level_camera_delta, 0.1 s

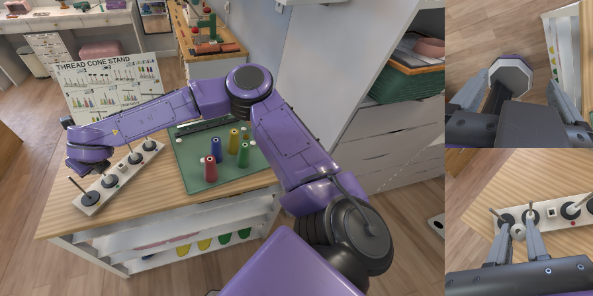R -376 454 344, -53 79 31, 50 0 86, 24. L -459 413 14, 0 100 0, 23 0 97, 94. Base. Camera 641, 0 74 67, 100 0 0

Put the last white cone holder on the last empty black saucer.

R443498488500500501490 L500500500500500500500 B500500500
